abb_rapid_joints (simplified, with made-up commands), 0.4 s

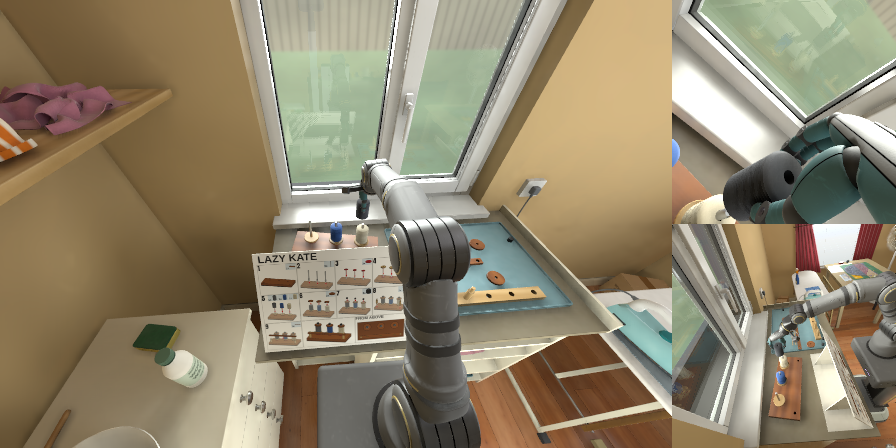R joints -9 28 -9 81 -1 35 9, 622 22 227, 0 0 -100, 100 -10 0, 39, tips 12 13 104, 17 64 105, 3 64 105. Torso joints 588. Base. Camera 22 154 717, 72 -5 -69, -6 -100 0
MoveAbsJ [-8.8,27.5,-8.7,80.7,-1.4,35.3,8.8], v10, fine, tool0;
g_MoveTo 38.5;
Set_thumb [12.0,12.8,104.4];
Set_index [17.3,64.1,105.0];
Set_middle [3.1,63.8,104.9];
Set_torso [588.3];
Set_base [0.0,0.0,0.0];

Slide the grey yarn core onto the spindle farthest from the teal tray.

MoveAbsJ [-15.4,35.8,-3.9,62.9,-2.2,44.5,7.8], v300, fine, tool0;
g_MoveTo 24.1;
Set_thumb [12.7,26.8,102.4];
Set_index [16.9,54.6,103.3];
Set_middle [3.4,59.4,103.9];
Set_base [-0.1,0.2,0.0];
